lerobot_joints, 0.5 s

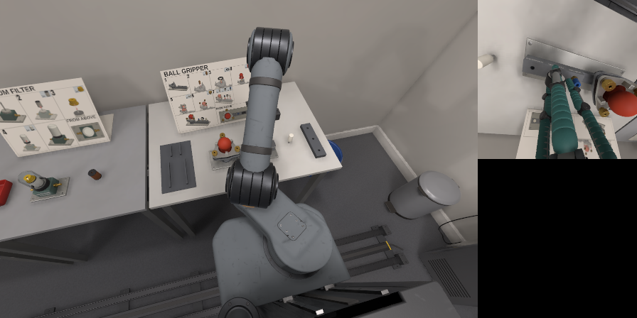R joints -29 52 45 111 -7 27 91, 525 -59 83, 0 0 -100, -87 50 -1, 39. Torso joints 824. Camera 6 153 843, 51 -12 -85, -23 -97 0
{"j1.pos": -29.4, "j2.pos": 51.8, "j3.pos": 45.4, "j4.pos": 111.3, "j5.pos": -7.1, "j6.pos": 26.7, "j7.pos": 91.2, "grip.pos": 30, "t1.pos": 824.3}

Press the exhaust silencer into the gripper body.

{"j1.pos": -28.5, "j2.pos": 51.2, "j3.pos": 41.9, "j4.pos": 111.7, "j5.pos": -7.9, "j6.pos": 30.2, "j7.pos": 89.7, "grip.pos": 30, "t1.pos": 824.3}
